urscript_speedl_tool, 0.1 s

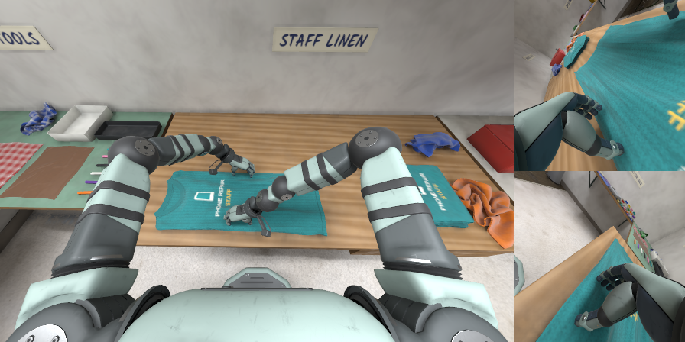R -65 655 216, 0 100 0, -100 0 2, 64, tips 13 1 105, 18 77 105, 3 77 105, -10 78 102. L -63 653 433, 0 100 1, -100 0 3, 63, tips 13 -2 105, 18 -77 105, 3 -77 105, -10 -78 102. Base. Head 0 55. Camera 1489, 0 82 57, 100 0 0

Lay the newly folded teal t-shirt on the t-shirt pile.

speedl(in_tool([-0.006, -0.004, 0.027, 0.00, 0.00, 0.00]), a=5) # right
rq_move(52) # right
set_thumb([0.000, 0.000, 0.000]) # right
set_index([0.000, 0.000, 0.000]) # right
set_middle([0.000, 0.000, 0.000]) # right
set_ring([0.000, 0.000, 0.000]) # right
speedl(in_tool([-0.002, 0.001, 0.033, 0.00, 0.00, 0.00]), a=5) # left
rq_move(56) # left
set_thumb([0.000, 0.000, 0.000]) # left
set_index([0.000, 0.000, 0.000]) # left
set_middle([0.000, 0.000, 0.000]) # left
set_ring([0.000, 0.000, 0.000]) # left
set_base([0.000, 0.000, 0.00])
set_head([0.00, 0.00])
